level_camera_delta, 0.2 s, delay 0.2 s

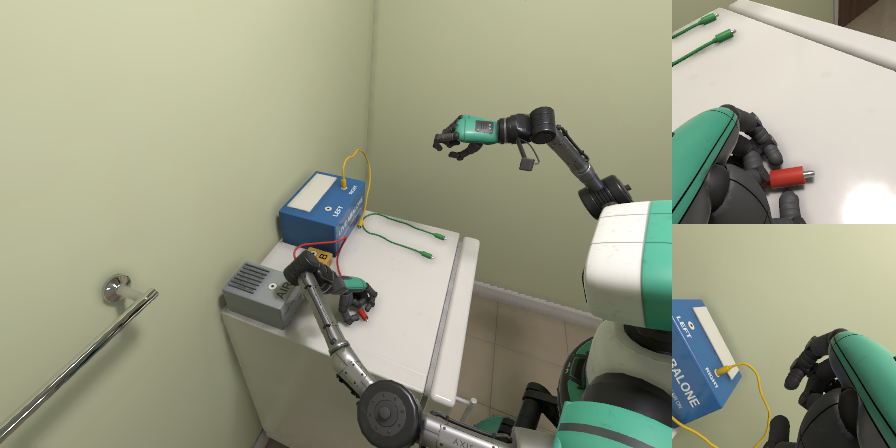R 271 406 790, -45 76 48, -87 -49 -5, 13, tips 17 27 107, 18 67 108, 7 44 74, -10 40 66, -21 39 60. L 59 707 508, 26 91 -31, -75 0 -66, 14, tips 17 -27 106, 17 -67 107, 6 -43 74, -10 -40 66, -21 -39 60. Base. Camera 1553, -1 63 78, 100 1 0

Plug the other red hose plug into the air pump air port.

R500500500500500500501t500500500m500500500r500500500l500500500 L500501499500501500493t500495500i501505500m500500500r500500499l500500500 B500500500
